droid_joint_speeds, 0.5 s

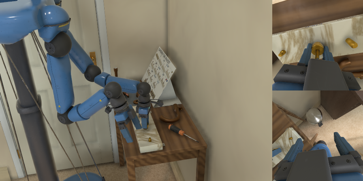R joints 40 -10 140 0 -108 0, 330 -426 219, 29 -24 -93, -64 -77 0, 94. L joints -45 33 57 0 -90 -166, 469 -168 68, 0 0 -100, 51 86 0, 36. Torso joints 771. Base. Camera 52 -1477 1009, 24 85 -47, 95 -30 -6

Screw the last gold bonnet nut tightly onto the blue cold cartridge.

[0.00, 0.00, 0.00, 0.00, 0.00, 0.00, 0.00, 0.00, 0.00, 0.01, 0.00, 0.00, 0.43, 0.46, 0.000, 0.000, 0.000, 0.000]
